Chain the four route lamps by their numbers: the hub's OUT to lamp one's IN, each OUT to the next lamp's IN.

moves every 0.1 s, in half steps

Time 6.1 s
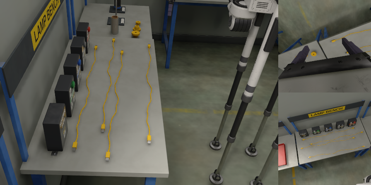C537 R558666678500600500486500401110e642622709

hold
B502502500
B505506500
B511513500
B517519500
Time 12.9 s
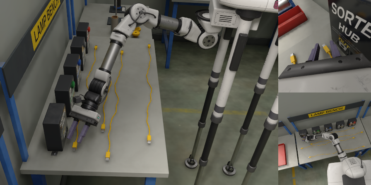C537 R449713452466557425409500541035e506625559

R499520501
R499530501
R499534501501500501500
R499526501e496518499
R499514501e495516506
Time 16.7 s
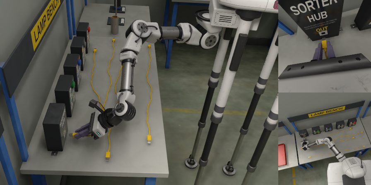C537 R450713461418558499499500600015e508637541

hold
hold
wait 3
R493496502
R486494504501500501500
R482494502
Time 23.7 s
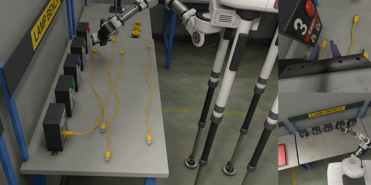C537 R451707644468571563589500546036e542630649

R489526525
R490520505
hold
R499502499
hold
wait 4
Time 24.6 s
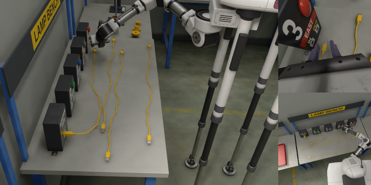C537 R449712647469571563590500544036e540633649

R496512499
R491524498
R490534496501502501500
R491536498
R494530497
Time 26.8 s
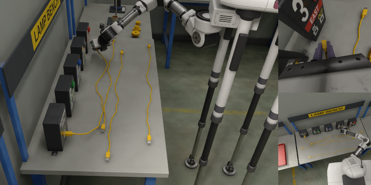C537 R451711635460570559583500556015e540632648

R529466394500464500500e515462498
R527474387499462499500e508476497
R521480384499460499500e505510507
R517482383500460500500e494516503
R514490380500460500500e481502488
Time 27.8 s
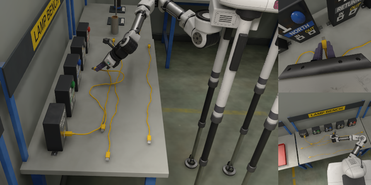C537 R459707570431571514520500598015e531631641

R485524392500462500500e451518459
R476526411499468501500e458518462
R467520441499480501500
R464514468499490499500
R470508486
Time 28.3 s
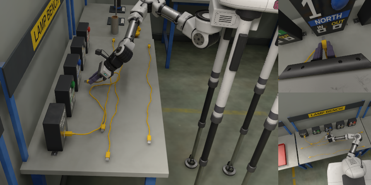C537 R451712552430571499499500600015e521635632

R479504497500498500500
hold
R496500502
hold
R500500500
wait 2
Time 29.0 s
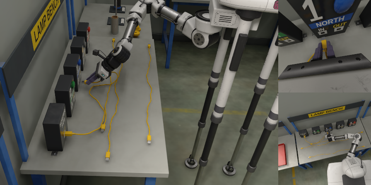C537 R449713552429571499499500600015e520636631

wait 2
R493500499499500501500
R486500501500500503500
R480500501500500503500
R477500501
R480500501
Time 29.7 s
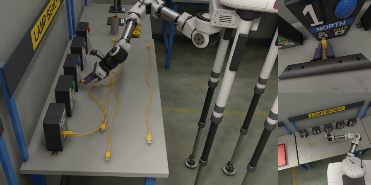C537 R445713552428570499499500600015e519637630

R484500499
R482498500
R477500501500500503500
R477500501500500506500
R475500501
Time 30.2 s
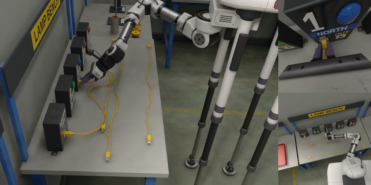C537 R442713552428570499499500600015e518638629

R480500501
R482500502
R492500500500500503500
R501500501
R504498501499500501500
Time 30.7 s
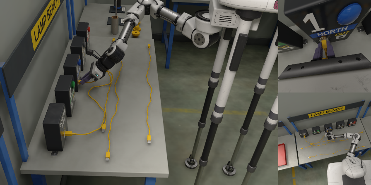C537 R442713552428570499499500600015e518638629

hold
hold
R500498500500500500517
hold
hold
hold
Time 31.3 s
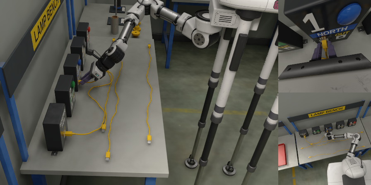C537 R442713552428570499499500600027e518638629

R506494500
R511488497500498500505
R520478483500490503500
R529468465500480508503
R532464437498464514500
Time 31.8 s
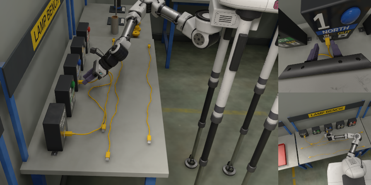C537 R446708548426567493491500600040e520635631

R531464415497452519500
R532470405497444519500
R535476399495442514500
R537482396493440510500
R539488395496438507500
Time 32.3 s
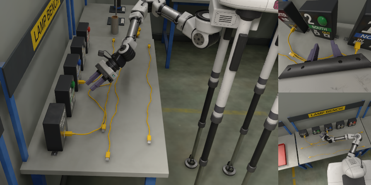C537 R456700522432556453443500583040e521635631

R542496397500438503500
R543504399504440496500
R543512402510440492500
R543516407512442492500
R539516422514450494500
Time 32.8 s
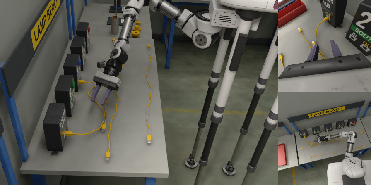C537 R468702496469561427408499539040e514617609

R532516435512458495500e491432379
R527518443512462495500e489468404
R525530455514468496500e485498427
R520540466513476498500e483516447
R510534480507486498500e484522472
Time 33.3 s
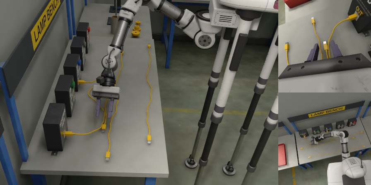C537 R476709482495570429400500507040e511610585

R504524493
hold
hold
R500500500
hold
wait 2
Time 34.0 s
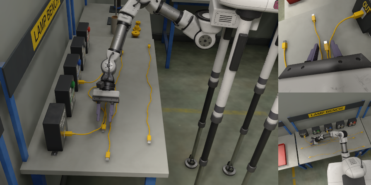C537 R476712481497571430400500505040e509612584

R500504500500500500481
R500508500
R499514499
R499520499
R500526500
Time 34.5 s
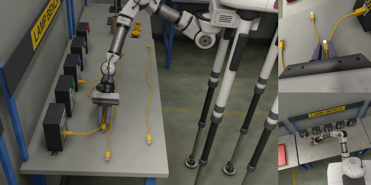C537 R476716480497571430400500505021e508615584

R501528501
R500522503
R499514501
R499508501
R500502500499500501479
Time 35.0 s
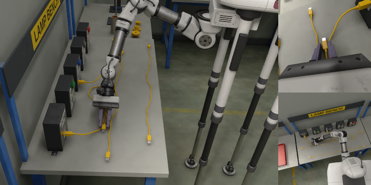C537 R476720481497571429400500505021e506619585

hold
R500502497
hold
R501502499501500499500
hold
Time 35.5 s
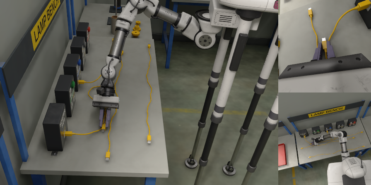C537 R476720481496571429400500505015e506619585

hold
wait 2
R500494500
R499482501500504500500
R495466506500516500500
R489458512500526500500
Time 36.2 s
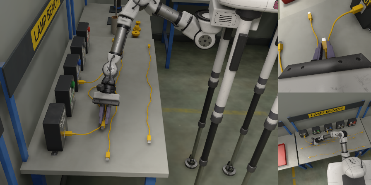C537 R475715481491571430401500513015e508615585

R485464513500528500500
R485474513500528500500
R484480512499528499500
R484480515499530499500e507494519
R478480521500542500500e497518545
